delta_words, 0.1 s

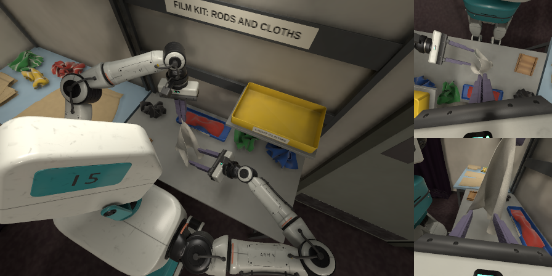R -54 781 345, -77 43 48, 53 0 85, 60. L -102 606 432, -3 99 -14, -99 -1 14, 2. Base. Camera 973, -1 87 49, 100 1 0

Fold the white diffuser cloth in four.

R tipaway 0 L right 0 open 2 B500500500
